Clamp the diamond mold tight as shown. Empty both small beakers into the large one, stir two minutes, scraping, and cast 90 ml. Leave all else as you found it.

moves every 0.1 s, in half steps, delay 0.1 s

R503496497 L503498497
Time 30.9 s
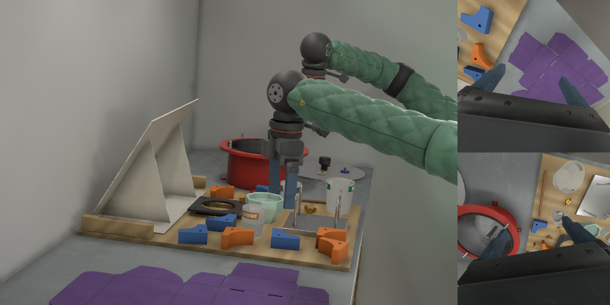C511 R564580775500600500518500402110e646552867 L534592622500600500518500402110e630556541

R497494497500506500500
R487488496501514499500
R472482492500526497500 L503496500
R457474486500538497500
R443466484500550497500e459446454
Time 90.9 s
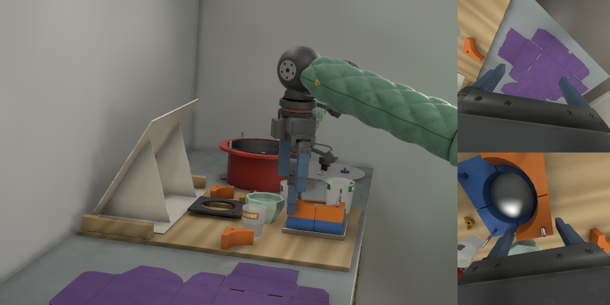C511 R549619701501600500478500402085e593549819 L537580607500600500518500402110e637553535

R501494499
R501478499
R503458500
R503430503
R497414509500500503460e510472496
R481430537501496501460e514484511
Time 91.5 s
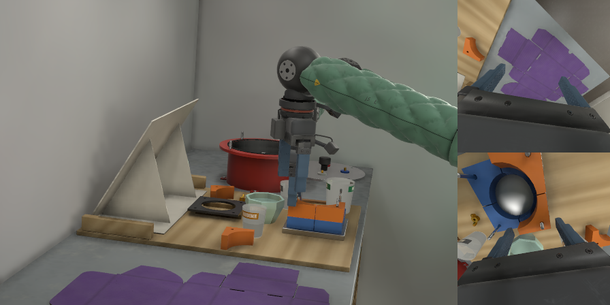C511 R549612701501600500478500402085e595546819 L537580607500600500518500402110e637553535

R462460567500492500460e517508531
R450494588499492499467e516528541
R444510594500490500500e515536542
R447516594501490501500e513536538
R449516592501490501500e513534535
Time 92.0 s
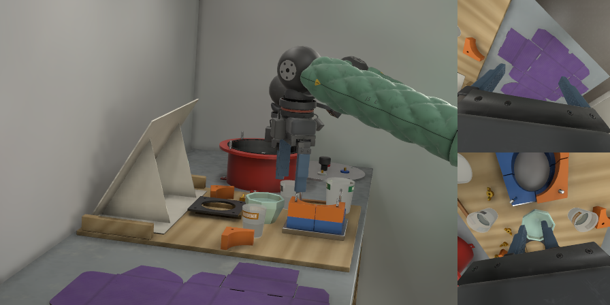C511 R539603718500600500484500401031e601547829 L537580607500600500518500402110e637553535

R449514592500490500500e513532532
R449514590500490500500e510532527
R446514592501490501500e510530524
R447514591501490501500e509526520
R446514592501490501500e506526517
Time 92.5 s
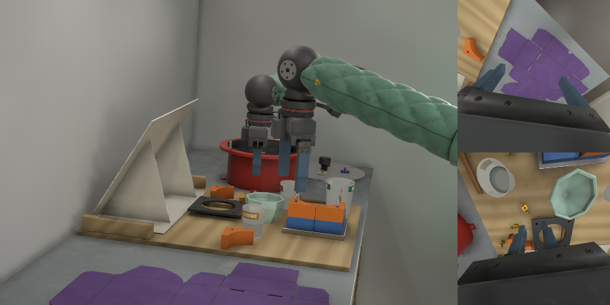C511 R525608742500600500493500400031e607555839 L537580607500600500519500402110e637553535

R450516588501492501500e503526514
R458526574501492501500e500524508
R469536557500494500500e496524504
R482538533e489524497
R493532513e487516493
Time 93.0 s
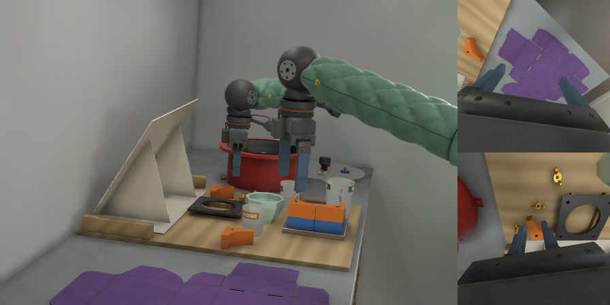C511 R513615762500600500501500400031e610561845 L537580607500600500518500402110e637553535

R499518501
R501504499
hold
R504496499
hold
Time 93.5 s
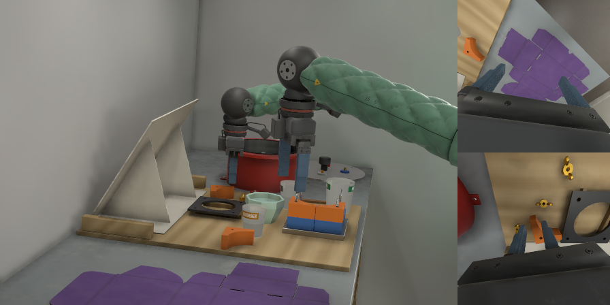C511 R512620764500600500501500400031e610563846 L537580607500600500518500402110e637553535

hold
R503496497
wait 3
R503508497
R503520497
R501530499500498500500
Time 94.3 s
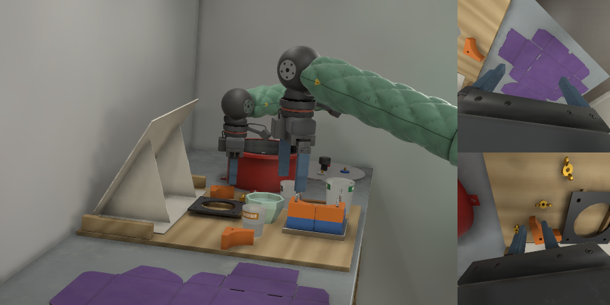C511 R512621764500600500501500400031e610563846 L537580607500600500518500402110e637553535

R503532500
R503528500
R504522499500500503469
R503512497
R503502497500500500500
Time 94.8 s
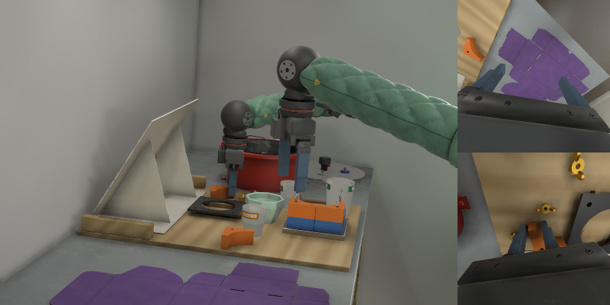C511 R512629764499600500502500400031e610566846 L537580607500600500518500402110e637553535

R501498499
hold
hold
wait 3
R504478496
R510456493e491482486
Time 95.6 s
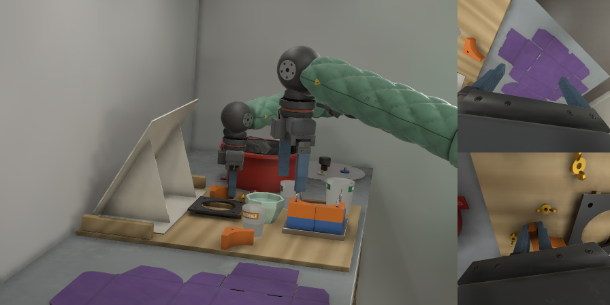C511 R512630764499600500502500400017e610567846 L537580607500600500518500402110e637553535

R527432479500502500500e496472487
R546422464500506500500
R566432447500508500500
R579450437500510500500
R587462431500510500500e497478489
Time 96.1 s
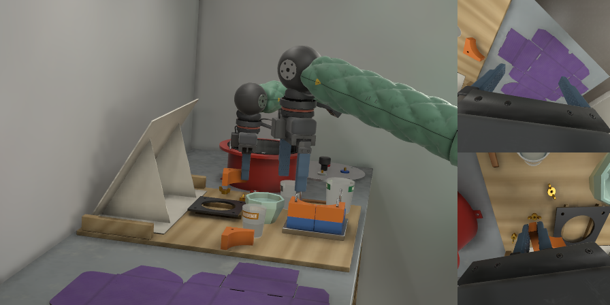C511 R523615756500600500498500400017e612561846 L537579607500600500519500402110e637553535

R587466431501510499500
R588468430500510497500
R590468428499512499500
R590470428499512499500e488476480
R588470430500510500500e486470475
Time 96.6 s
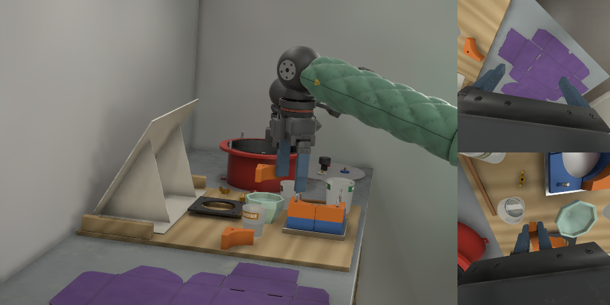C511 R544607738500600500488500401017e613556845 L537580607501600500518500402110e637553535

R588468427500510500500e483468469
R584470431499510499500e481472468
R569482444499508499500e481480470
R551494460499506499500e483486475
R529506479
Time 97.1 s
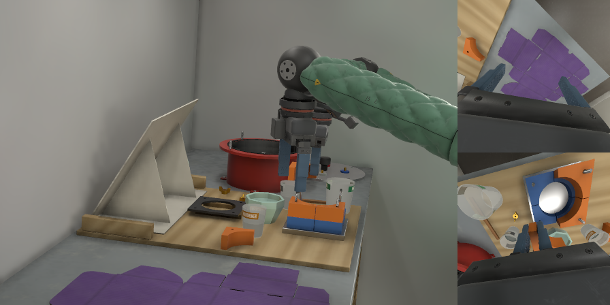C511 R564601722500600500480500402017e611548840 L537580607500600500518500402110e637553535

R511510491500502500500
R504508499
hold
hold
R501496499
hold
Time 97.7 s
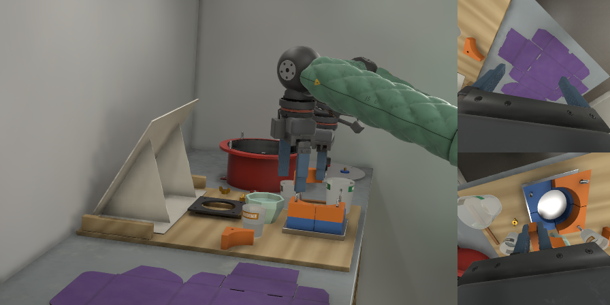C511 R566603720500600500478500402017e610547839 L537580607500600500518500402110e637553535

hold
R500498500
hold
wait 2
R503502500500498503500
R504508501500496503500
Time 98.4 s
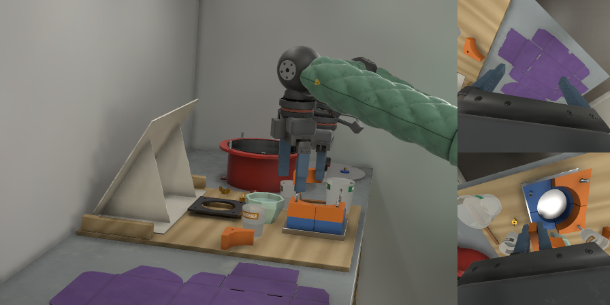C511 R566604720500600500478500402017e610547839 L537580607500600500518500402110e637553535

R503516503
R501520501
R500528500
R503536500
R503542500e487516493
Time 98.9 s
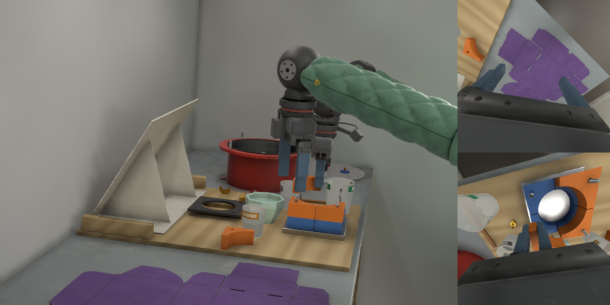C511 R566610721499600500480500402017e609550840 L537580607500600500518500402110e637553535

R503542500e487514493
R503532500
R500522500
hold
R503502500
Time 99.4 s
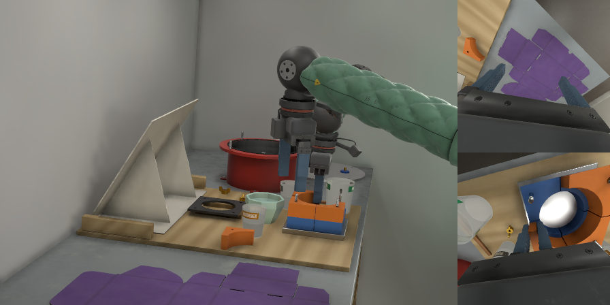C511 R566619721499600500480500402017e608553840 L537580607500600500518500402110e637553535

hold
hold
R503496500500500500520
hold
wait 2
R501494499
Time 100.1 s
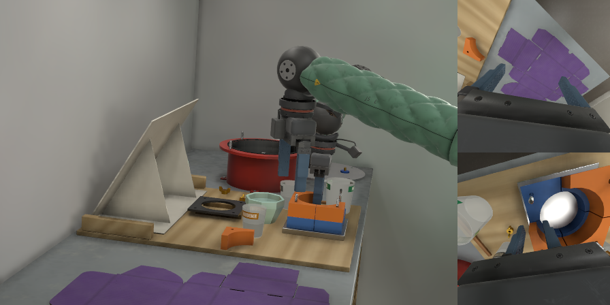C511 R566619721499600500480500402037e608553840 L537580607500600500518500402110e637553535

R501478499
R499456496
R489432486500494500500e491474477
R474420472500488500520e480466461
R454432450501478501500e460468438
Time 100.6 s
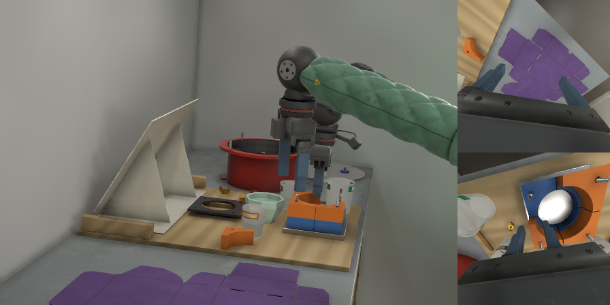C511 R565612720499600499481499402037e608551839 L537580607500600500518500402110e637553535

R436458431500472500500e444476420
R424486423500468500500
R419498420500466500500
R423508422500466500500
R424508423500466503500e440510404
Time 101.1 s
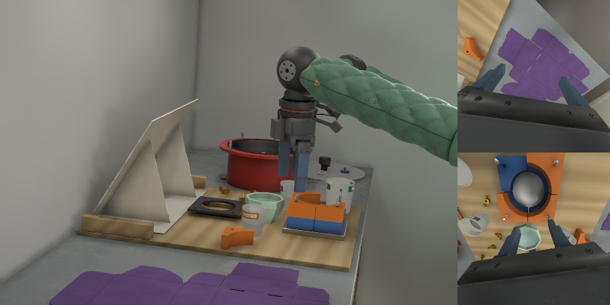C511 R548603704500600500506500400057e596545821 L536580607501600500518500402110e637553536

R423508422500466503500e442510402
R420508422499466501500e444516397
R421510423499466501500e447524397
R421512423499466501500e450528394
R430516431500468503500e455528400
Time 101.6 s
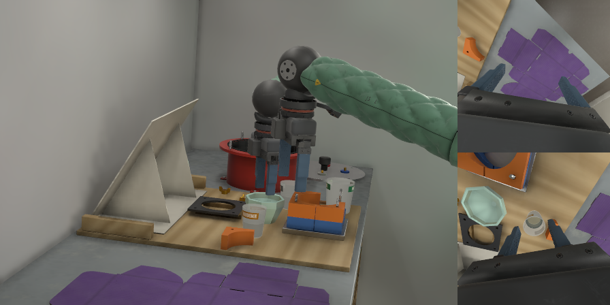C511 R527605683500600500536499407057e583547797 L537580607500600500518500402110e637553535

R436524437500472503500e460534407
R450540451499478501500e465540424
R464552465500484500500
R480552483499490501500
R493542493
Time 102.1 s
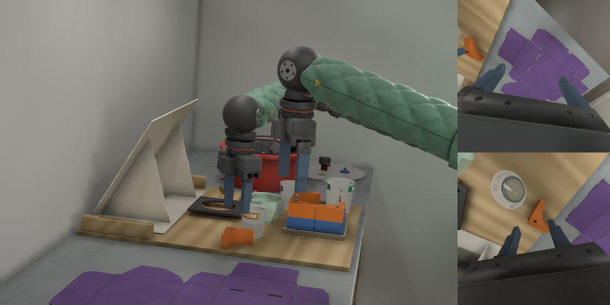C511 R512614668501600500556500417057e575553779 L537580607500600500518500402110e637552535

R500520503
hold
R501496501500500500500
hold
R501498501
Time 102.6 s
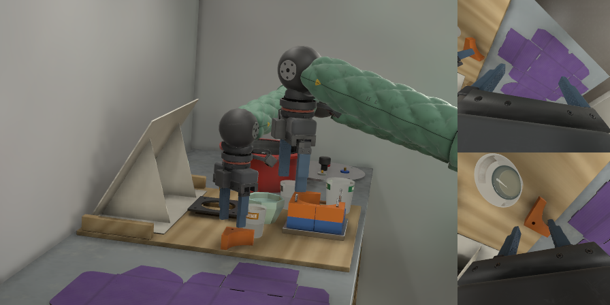C511 R511620667500600499557500418057e574557778 L537580607500600500518500402110e637552535

hold
hold
R503496506
R503496506
R503496506
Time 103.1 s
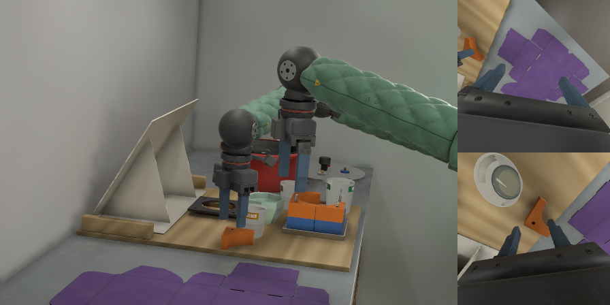C511 R511620667500600499557499418057e574557778 L537580607500600500518500402110e637552535

hold
hold
hold
R501510501
R501522501
R501532501
